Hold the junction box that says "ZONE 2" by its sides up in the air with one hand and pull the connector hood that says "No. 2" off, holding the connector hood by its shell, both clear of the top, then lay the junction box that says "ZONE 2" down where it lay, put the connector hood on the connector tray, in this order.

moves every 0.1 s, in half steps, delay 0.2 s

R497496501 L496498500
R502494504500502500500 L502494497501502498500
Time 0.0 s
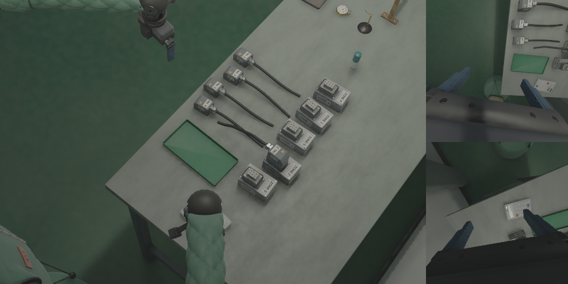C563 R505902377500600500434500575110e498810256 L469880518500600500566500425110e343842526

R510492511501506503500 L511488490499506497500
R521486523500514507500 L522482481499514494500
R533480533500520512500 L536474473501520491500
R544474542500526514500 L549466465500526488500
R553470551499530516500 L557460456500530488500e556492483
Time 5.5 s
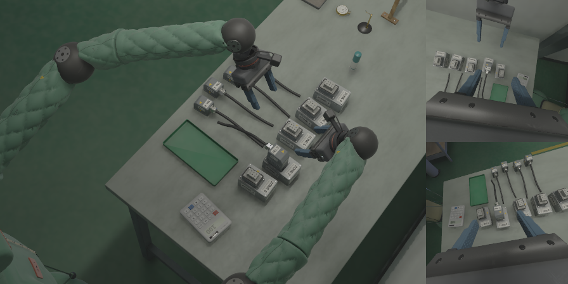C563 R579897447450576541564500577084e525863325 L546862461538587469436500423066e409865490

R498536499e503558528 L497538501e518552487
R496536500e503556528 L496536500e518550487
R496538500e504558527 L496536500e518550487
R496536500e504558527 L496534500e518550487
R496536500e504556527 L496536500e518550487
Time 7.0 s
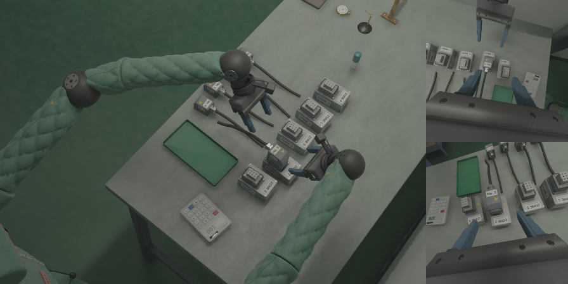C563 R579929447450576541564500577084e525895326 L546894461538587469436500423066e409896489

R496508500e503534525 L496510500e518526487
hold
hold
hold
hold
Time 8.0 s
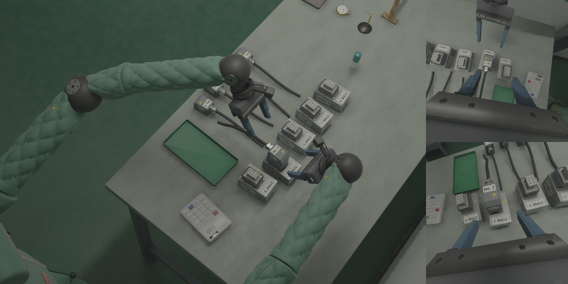C563 R578935448450576541564500577084e525902326 L546898461538587469436500423066e409902489

R479562518
R478558517
R480552513
R484542511
R486534510
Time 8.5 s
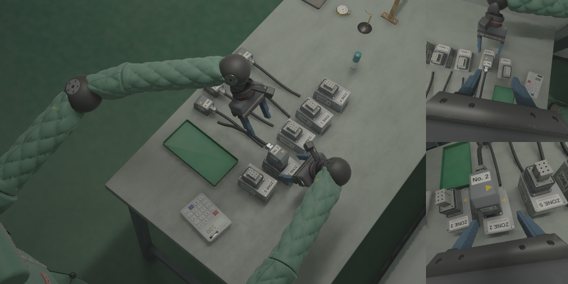C563 R574951452451576542565500576084e527906325 L546898461538587469436500423066e409902489

R485530509
R488528507
R491522506e509530520
R493510503
R496500500
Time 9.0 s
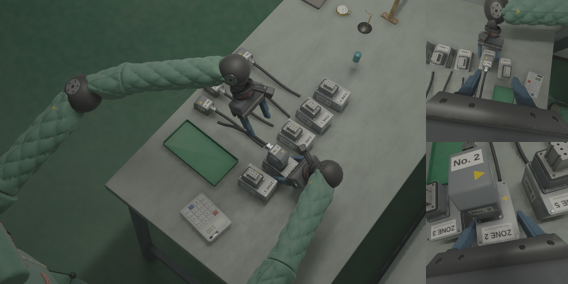C563 R571961454451576542565500576084e528909325 L546898461538587469436500423066e409902489

hold
R497496501500500500460
R497496501500500500460
R497496501498500499460
R497496501498500499460
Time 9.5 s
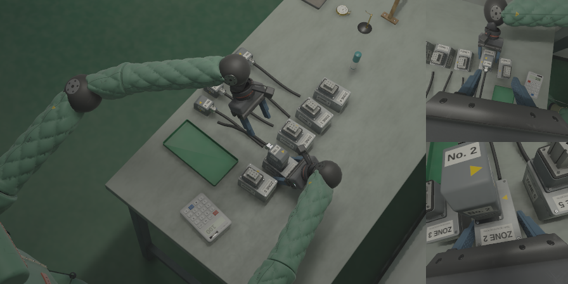C563 R570962455451576542565500576084e528910324 L546898461538587469436500423066e409902489

R496496500500500500490
R497496498500500500490
R498496499500500500490
hold
hold
hold
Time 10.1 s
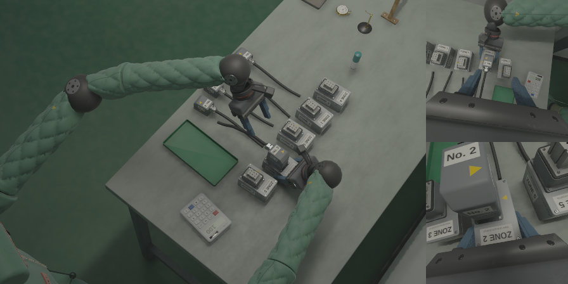C563 R570962455451576542565500576070e528910325 L546898461538587469436500423066e409902489

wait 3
R496494500
R496492500
hold
hold
R497482501500500500500
R497468501
R497446501
R497428498
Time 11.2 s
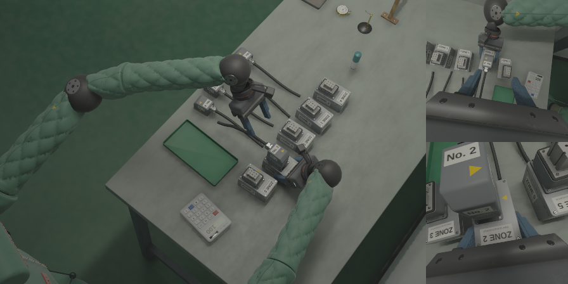C563 R570960455451577541565500576070e528908325 L546898461538587469436500423066e409902489

R497414498
R496410500
R480414501
R464420501e491486513
R450442501e494492501
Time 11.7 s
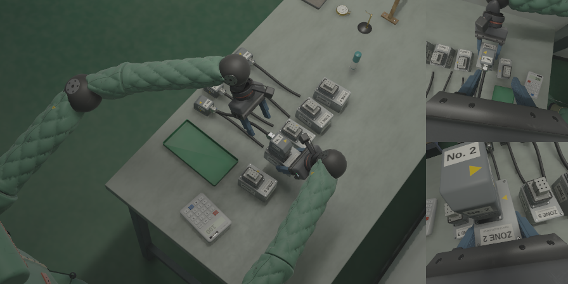C563 R569939455451577541565500576070e524900326 L546898461538587469436500423066e409902489

R442468501
R450484501
R464490501
R483494501
hold
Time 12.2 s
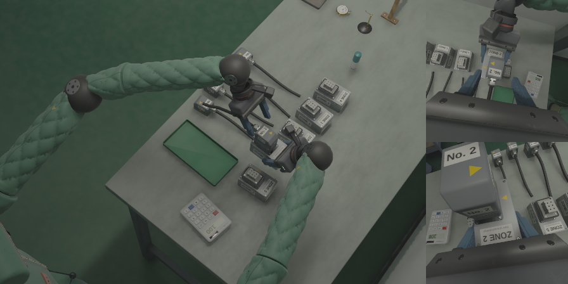C563 R557932455451577541565500576070e522895321 L546898461538587469436500423066e409902489

hold
hold
L499504497
L504516493498502499500
L509532489
L513542487
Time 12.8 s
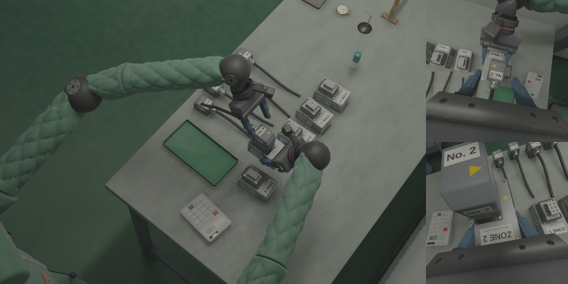C563 R556932455451577541565500576070e522895320 L546899461538587469436500423066e409902489

L514544485499502497500e520532499
L512542484
L506532490
L504522493
L502508497
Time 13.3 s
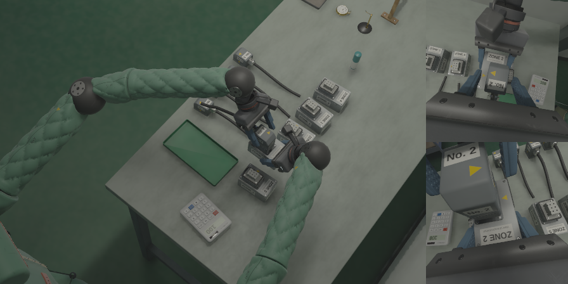C563 R556932455451577541565500576070e522894320 L550910457539586467435500424066e411908490

hold
hold
L496496500500500500460
L496496500500500500460
L497496501498500499460
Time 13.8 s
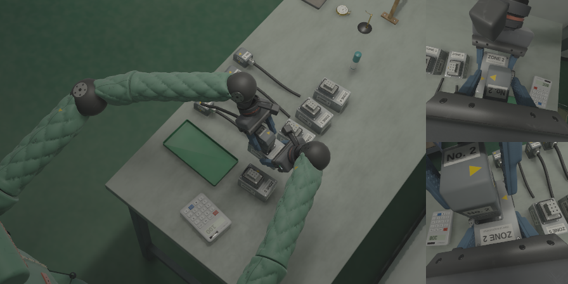C563 R556932455451577541565500576070e522894320 L552914456539586467435500424066e412910491

L497496501498500499460
L496498500500500500460
R497492498503498502500 L496498500500500500490
R497492498 L496496500500500500490
L497496501500500500490
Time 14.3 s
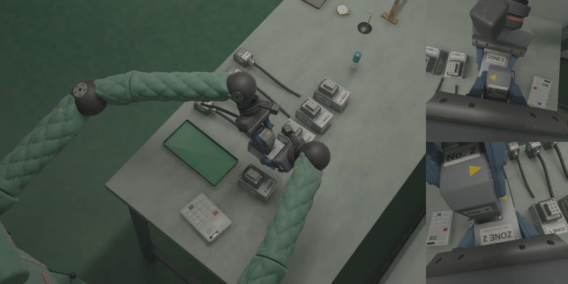C563 R556932455451577541565500576070e522894320 L552914456539586467435500424042e412911491

hold
R497492501502500501500
hold
R497492498
hold
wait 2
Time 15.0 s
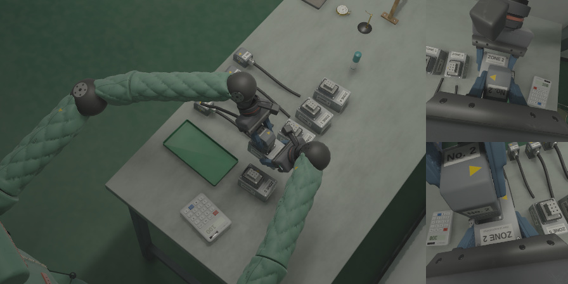C563 R556932455451577541565500576070e522894320 L552914456539586467435500424042e412911491

L496490502502500497500
L496482502505500496500
L496474500496500502500
R497498498 L496470500490500508500
L496472502499500497500
L494476501511500486500e494492501
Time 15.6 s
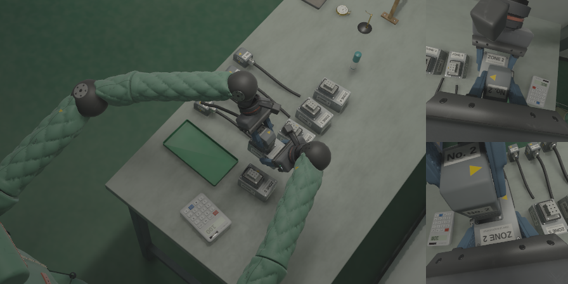C563 R556930455450576542565501576070e522894320 L552912456537586466435498424042e413910489

L492474502502500497500e506496487
L492472502487500509500e531502470
L496476502497500501500
L495476504513500487500
L492470502508500491500
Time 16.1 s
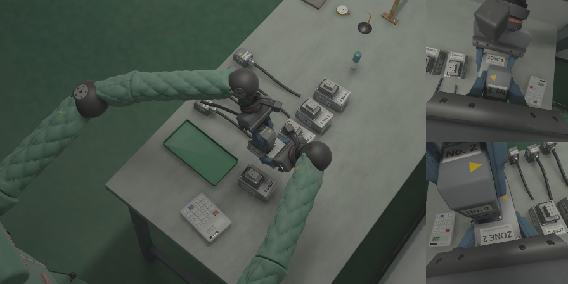C563 R556929455449575542565501576070e522895320 L552910456537586465435497424042e414909488

L492468502494500501500
L494472501
hold
hold
L491472504
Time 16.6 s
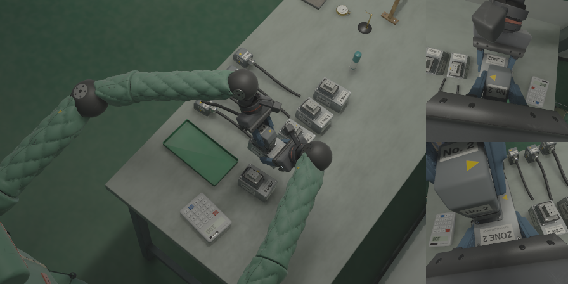C563 R556929455449575543565500576070e522895320 L552910456538586467435500424042e413908488

L492472502498500499500
L493474503493500503500
L495476504490500505500
L493476503502500494500
L490476501515500484500
